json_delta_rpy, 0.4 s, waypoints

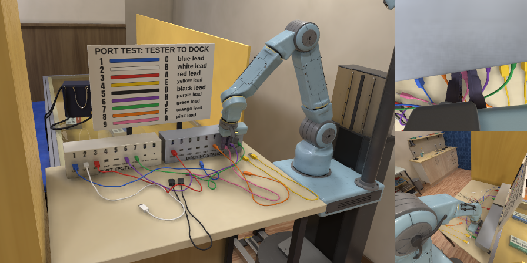R 449 -76 59, 1 -20 -98, -100 1 -1, 9. Base. Camera 1057 973 599, -39 -84 -38, -91 41 5

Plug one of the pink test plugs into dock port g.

{"arm": {"position": {"x": -0.1, "y": -13.1, "z": 0.3}, "grip": 0.00}}
